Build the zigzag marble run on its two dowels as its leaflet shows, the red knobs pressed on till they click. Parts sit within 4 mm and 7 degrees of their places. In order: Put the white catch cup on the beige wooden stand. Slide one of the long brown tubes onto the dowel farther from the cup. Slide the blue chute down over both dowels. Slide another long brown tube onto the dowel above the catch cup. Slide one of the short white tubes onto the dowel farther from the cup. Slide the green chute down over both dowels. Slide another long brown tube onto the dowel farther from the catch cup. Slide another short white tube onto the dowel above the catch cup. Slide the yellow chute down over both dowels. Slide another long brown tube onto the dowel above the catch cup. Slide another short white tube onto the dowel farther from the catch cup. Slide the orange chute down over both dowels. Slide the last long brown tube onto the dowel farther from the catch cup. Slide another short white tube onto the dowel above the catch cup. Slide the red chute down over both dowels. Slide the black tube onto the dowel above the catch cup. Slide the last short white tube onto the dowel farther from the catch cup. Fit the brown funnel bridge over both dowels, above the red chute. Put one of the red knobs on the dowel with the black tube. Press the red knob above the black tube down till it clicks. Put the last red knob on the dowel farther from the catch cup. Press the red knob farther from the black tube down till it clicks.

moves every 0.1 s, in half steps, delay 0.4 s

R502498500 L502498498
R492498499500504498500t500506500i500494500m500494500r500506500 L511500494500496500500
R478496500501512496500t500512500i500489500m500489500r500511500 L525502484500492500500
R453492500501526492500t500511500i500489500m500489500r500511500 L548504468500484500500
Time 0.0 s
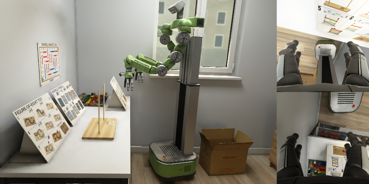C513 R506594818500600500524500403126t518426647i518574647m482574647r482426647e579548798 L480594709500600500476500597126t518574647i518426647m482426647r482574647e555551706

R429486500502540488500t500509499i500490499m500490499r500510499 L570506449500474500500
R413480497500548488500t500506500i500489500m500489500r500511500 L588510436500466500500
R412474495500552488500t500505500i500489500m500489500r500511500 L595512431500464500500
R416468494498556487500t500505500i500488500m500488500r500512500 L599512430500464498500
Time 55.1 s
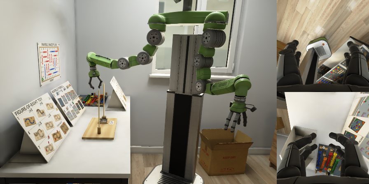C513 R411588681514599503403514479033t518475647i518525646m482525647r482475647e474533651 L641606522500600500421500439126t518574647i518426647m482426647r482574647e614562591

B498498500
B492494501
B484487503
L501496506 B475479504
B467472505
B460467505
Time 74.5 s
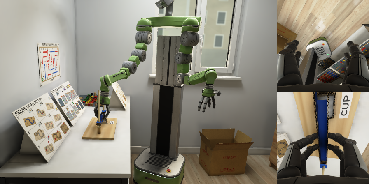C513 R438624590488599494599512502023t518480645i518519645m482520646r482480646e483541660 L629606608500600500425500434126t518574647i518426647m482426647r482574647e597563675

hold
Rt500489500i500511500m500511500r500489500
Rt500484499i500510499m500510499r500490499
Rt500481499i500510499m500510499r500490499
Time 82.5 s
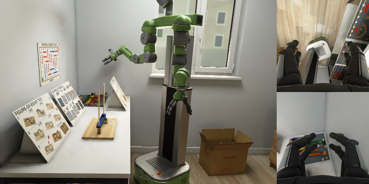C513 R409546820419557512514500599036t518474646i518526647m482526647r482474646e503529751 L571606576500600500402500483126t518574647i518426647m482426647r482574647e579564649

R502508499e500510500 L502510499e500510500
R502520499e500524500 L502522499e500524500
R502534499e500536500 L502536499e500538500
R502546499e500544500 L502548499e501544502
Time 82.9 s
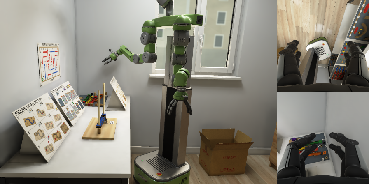C513 R410546820419557512514500599036t518474646i518526647m482526647r482474646e503529751 L571606576500600500402500482126t518574647i518426647m482426647r482574647e579564649

R502556499e501550497 L500558500e501546504
R502550499e502548499 L500552500e501546502
R501546497e500546500 L502548499e500546500
R502544499e500546500 L502546499e500546500
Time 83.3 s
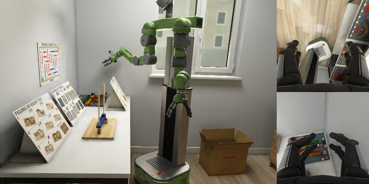C513 R410552820419557512514500599036t518474646i518526647m482526647r482474646e503534751 L572612576500600500402500482126t518574647i518426647m482426647r482574647e579568649

R502542499e500546500 L502546499e500546500
R502540499e500546500 L501544497e500546500
R502544499e500546500 L501546497e500546500
R502544499e500546500 L502546499e500546500
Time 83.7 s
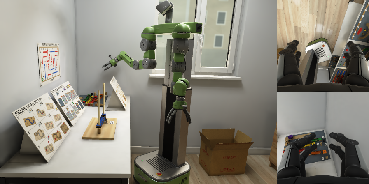C513 R409563820419557512514500599036t518474646i518526647m482526647r482474646e503544751 L571623576500600500402500482126t518574647i518426647m482426647r482574647e579578650

R502542499e500546500 L500544500e500546500
R501534497e500542500 L502536499e499544498
R501524497e498532501 L502524499e499536498
hold
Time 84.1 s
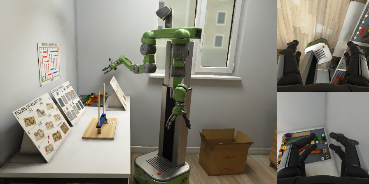C513 R410573820419557512514500599036t518474646i518526647m482526647r482474646e503554751 L571633576500600500402500482126t518574647i518426647m482426647r482574647e579588650

hold
L502502499
hold
hold
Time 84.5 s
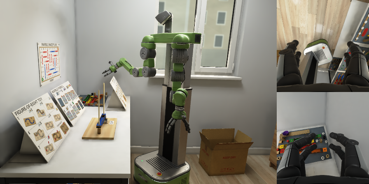C513 R409579820419557512514500599036t518474646i518526647m482526647r482474646e503562751 L571639576500600500402500482126t518574647i518426647m482426647r482574647e579597649

R505514503500498500500
R509534508499496498500
R514562512499492498500
R517584513500488500500
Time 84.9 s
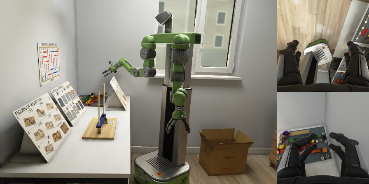C513 R409579820419557512514500599036t518474646i518526647m482526647r482474646e503562751 L572639576500600500402500482126t518574647i518426647m482426647r482574647e579597649

R518600509501490502500
R514602506501496504500
R507598508501508502500
R499584515500516500500
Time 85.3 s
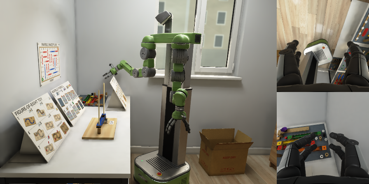C513 R411589822419558508510500600036t518474646i518526647m482526647r482474646e503564752 L572639576500600500402500482126t518574647i518426647m482426647r482574647e579597649

R494560514500516500500
R496536514500514500500
R499516509
R501506504502504499500
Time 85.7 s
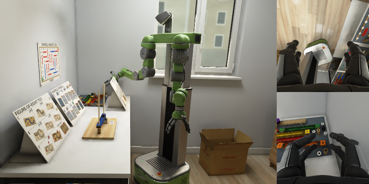C513 R413610824418557508510500600036t518474646i518526647m482526647r482474646e504571753 L572639576500600500402500482126t518574647i518426647m482426647r482574647e579597649

hold
hold
hold
hold
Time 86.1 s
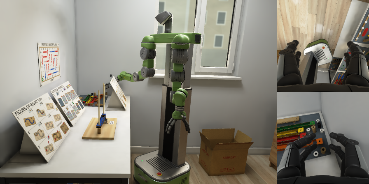C513 R412617827419557514517500598036t518474646i518526647m482526647r482474646e503573753 L571639576500600500402500482126t518574647i518426647m482426647r482574647e579597649

hold
R501498497
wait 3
R499506498
R499516498
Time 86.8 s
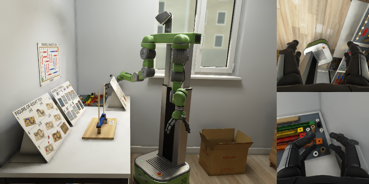C513 R412617827419557515518500598036t518474646i518526647m482526647r482474646e504574753 L571639576500600500402500482126t518574647i518426647m482426647r482574647e579597649

R499530498498502501500
R500540500
R502546499
R502542499
R502534499
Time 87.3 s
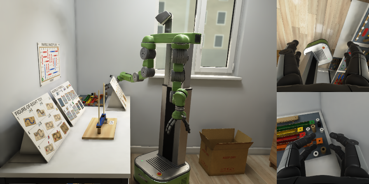C513 R412619827419557515518500598036t518474646i518526647m482526647r482474646e503574753 L572639576500600500402500482126t518574647i518426647m482426647r482574647e579597649

R501524497
R501514497
R501510497
hold
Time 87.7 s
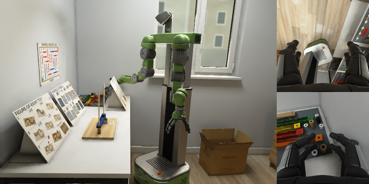C513 R412628827419557515519501598036t518474646i518526647m482526647r482474646e503576754 L571639576500600500402500482126t518574647i518426647m482426647r482574647e579597649

hold
hold
Rm500490501r500509501
hold
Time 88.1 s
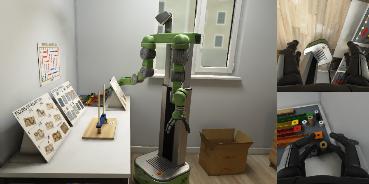C513 R412632827419557515519500598036t518474646i518526647m482526647r482474646e502577754 L571639576500600500402500482126t518574647i518426647m482426647r482574647e579597649

R502498499m500489500r500510500
Rm500491499r500509499
Rm500491498r500510499
Rm500489497r500512498
Rr500513497
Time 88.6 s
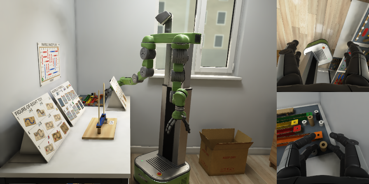C513 R412632827419557515519500598036t518474646i518526647m482520648r482480647e502577754 L571639576500600500402500482126t518574647i518426647m482426647r482574647e579597649

hold
hold
R502488499
R502474499
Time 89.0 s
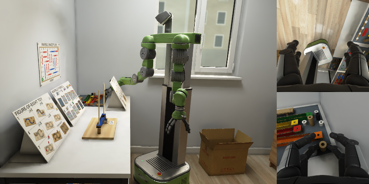C513 R412632827419557515519500598036t518474646i518526647m482517648r482483648e502577754 L572639576500600500402500482126t518574647i518426647m482426647r482574647e579597649

R502454499502498499500
R499440496500496500500
R485424492500492500500
R469418483500484500500
